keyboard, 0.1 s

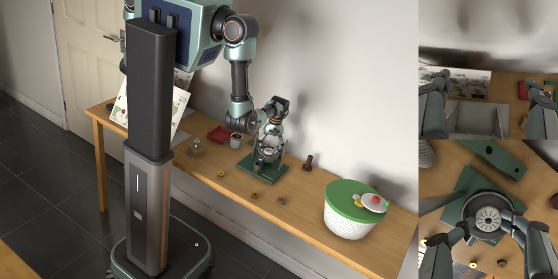R 382 984 1438, 1 100 0, 100 -1 -3, 43, tips 0 -31 146, 12 29 147, -12 29 147. L -29 700 1841, 28 87 41, 82 0 -57, 126, tips 0 75 145, 12 -74 147, -12 -74 147. Base. Camera 1862, 6 55 83, 100 -10 0

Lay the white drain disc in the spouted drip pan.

R> f1 q1 x4
